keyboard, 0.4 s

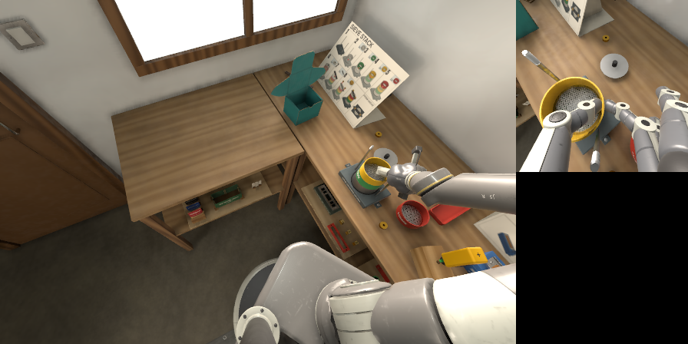R 492 739 399, 16 80 59, 96 1 -27, 0, tips 0 -11 176, 30 99 175, 0 12 178, -30 99 175. Base. Camera 875, 0 88 48, 100 0 0

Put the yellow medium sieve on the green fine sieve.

> r19 e1 z29 thumb 0 -15 0 index 0 17 -11 middle 0 14 1 ring 0 17 -11
